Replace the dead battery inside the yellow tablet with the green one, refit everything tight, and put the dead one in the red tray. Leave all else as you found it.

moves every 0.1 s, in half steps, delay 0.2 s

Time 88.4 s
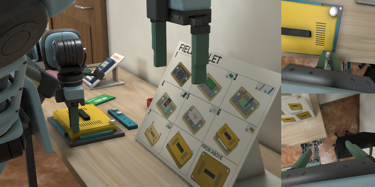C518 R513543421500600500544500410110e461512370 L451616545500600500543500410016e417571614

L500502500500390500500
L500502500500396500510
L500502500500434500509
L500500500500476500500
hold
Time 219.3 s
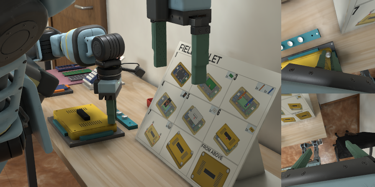C518 R513544421500600500544500410110e461511370 L476616558501600500480500402016e421570612

L498506500500614502500
L498506500500614502500
L498506500500616502500e500502500
L499506502500616500500
L499506502500614500500
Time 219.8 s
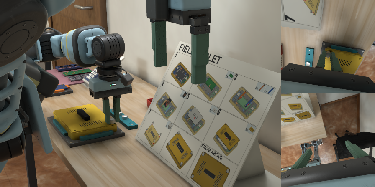C518 R513543421500600500544500410110e461511370 L476616558500600500402500479016e421571612

L500506502500614502500
L500506502500614502500e502500500
L500506502500614500500
L500506502500614500500
L500506502500614500500e498502500
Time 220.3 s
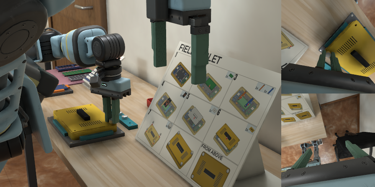C518 R513543421500600500544500410110e461511370 L476616558500600500425500566016e421571612

L500506500500614500500
L500504500500614500500
L500502500500608500510
L500502500500568500509
L500500500500526500500
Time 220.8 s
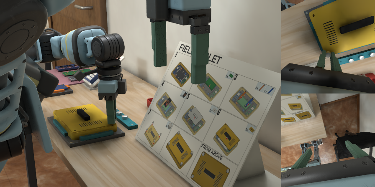C518 R513543421500600500544500410110e461511370 L476616558500600500519500598017e421572612

Le500492500
L500500500500492500500
L500500500500454500500
L500500500500414500500
L500500500500394500500e500498500
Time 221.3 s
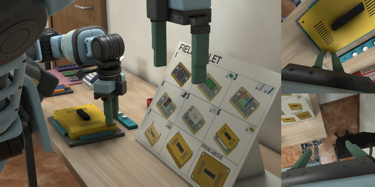C518 R513543421500600500544500410110e461511370 L476617558500600500533500594025e421571612

L500502500500390500500
L500500500500390500500
L500500500500388500500e500496500
L500500500500388500500
L500500500500390500500
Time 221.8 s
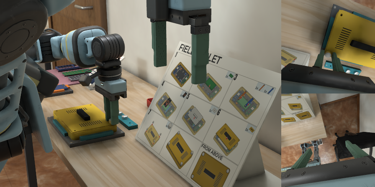C518 R513543421500600500544500410110e461511370 L476616558500600500441500580025e421572612

L500500500500390500500e500496500
L500500500500390500500
L500500502500390500500
L500500500500390500500e500496500
L500500500500388502500
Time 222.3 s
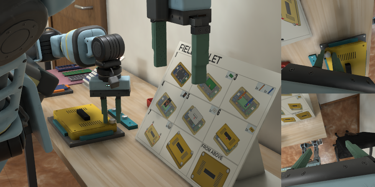C518 R513543421500600500544500410110e461511370 L476617558500600500400500491025e421571612

L500500500500388502500
L500500500500390500500
L500500500502390500500e500494500
L500500500502390500500
L500500500500390500500
